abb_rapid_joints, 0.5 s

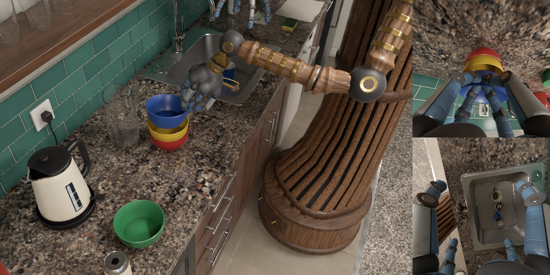R joints 83 74 -115 147 -127 79 -13, 419 -248 295, 20 15 -97, -13 -98 -17, 195, tips 0 -110 179, 109 0 179, 0 109 179, -109 0 179. L joints 42 34 -80 96 21 -73 -14, 754 73 158, 48 -15 -86, -43 82 -38, 5, tips 0 14 177, 13 2 177, -1 -11 179, -12 -1 179. Torso joints 661. Camera 1047 1095 1012, -24 -68 -69, -94 33 1
T_ROB_R: MoveAbsJ [82.7,73.7,-115.4,147.2,-127.5,78.7,-12.7], vmax, fine, tool0;
T_ROB_R: g_MoveTo 195.4;
T_ROB_R: Set_thumb [0.0,-109.6,178.9];
T_ROB_R: Set_index [109.4,0.0,179.0];
T_ROB_R: Set_middle [0.0,109.4,179.0];
T_ROB_R: Set_ring [-109.4,0.0,179.0];
T_ROB_L: MoveAbsJ [42.0,34.1,-80.3,96.2,20.5,-73.1,-13.8], vmax, fine, tool0;
T_ROB_L: g_MoveTo 4.5;
T_ROB_L: Set_thumb [0.0,13.6,176.7];
T_ROB_L: Set_index [13.2,2.3,177.0];
T_ROB_L: Set_middle [-0.7,-10.6,178.8];
T_ROB_L: Set_ring [-11.6,-0.7,178.7];
Set_torso [660.8];

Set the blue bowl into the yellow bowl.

T_ROB_R: MoveAbsJ [82.8,73.7,-115.5,147.2,-127.5,78.6,-12.7], vmax, fine, tool0;
T_ROB_L: MoveAbsJ [41.6,34.1,-79.1,91.3,27.1,-69.7,-15.7], vmax, fine, tool0;
T_ROB_L: g_MoveTo 0.0;
T_ROB_L: Set_thumb [-1.0,7.5,173.6];
T_ROB_L: Set_index [2.2,-6.6,171.0];
T_ROB_L: Set_middle [0.3,7.3,167.1];
T_ROB_L: Set_ring [9.4,4.3,164.7];
